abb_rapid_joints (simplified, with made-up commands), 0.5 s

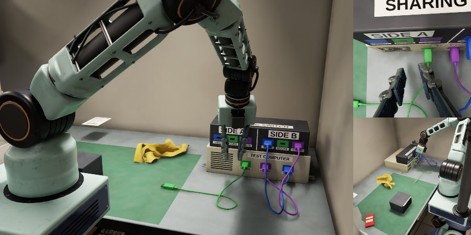R joints -86 -51 -114 109 -47 41 -23, 449 -313 920, 34 7 -94, 25 -97 1, 28. Torso joints 348. Base. Camera -460 -438 1282, 91 30 -27, 31 -95 -1
MoveAbsJ [-86.5,-50.6,-113.8,108.7,-46.6,40.8,-22.8], v10, fine, tool0;
g_MoveTo 28.0;
Set_torso [347.5];
Set_base [0.0,0.0,0.0];

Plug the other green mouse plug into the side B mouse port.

MoveAbsJ [-82.1,-58.9,-104.7,111.0,-47.2,53.2,-51.1], v150, fine, tool0;
Set_base [0.1,0.0,0.0];
